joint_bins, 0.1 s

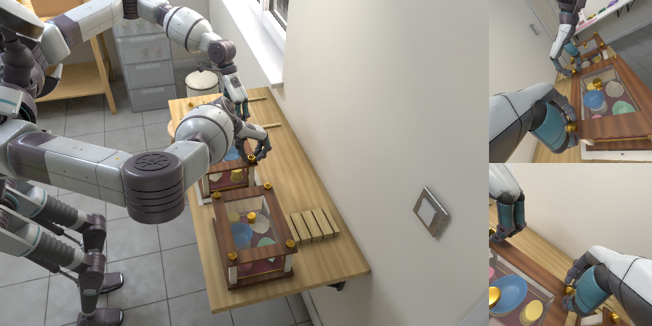R joints 126 43 -113 111 54 -61 77, 750 -116 171, 0 -2 -100, 100 7 0, 24, tips 21 35 153, 34 79 155, 9 80 154. L joints 123 46 -109 97 111 -42 -28, 748 115 173, -1 1 -100, -37 93 1, 23, tips 22 -36 153, 34 -79 154, 9 -79 154. Torso joints 461. Base. Camera 473 -1040 1067, 19 69 -70, 97 -25 1

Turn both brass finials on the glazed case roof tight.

128 130 125 126 134 142 106 52 128 128 128 128 128 128 128 128 128 137 126 116 135 105 137 169 50 128 128 128 128 128 128 128 127 129 129 128 128 128
